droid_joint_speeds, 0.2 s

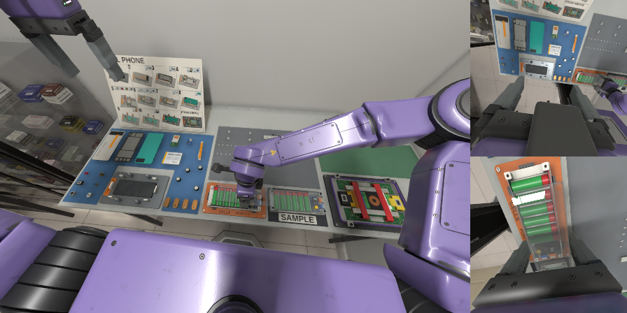R joints 117 17 66 126 82 75 -11, 303 -2 863, 1 -1 -100, 100 2 1, 75. L joints 170 55 41 94 6 -143 84, 406 347 1198, 0 0 -100, 0 -100 0, 94. Torso joints 681. Base. Head 7 58. Camera 119 9 1382, 53 6 -85, 12 -99 0

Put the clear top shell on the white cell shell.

[-0.08, -0.20, 0.04, -0.08, -0.04, -0.03, 0.16, 0.26, -0.01, -0.01, 0.00, 0.00, 0.00, 0.00, 0.00, 0.00, 0.000, 0.000, 0.000, 0.00, 0.00, 0.00]
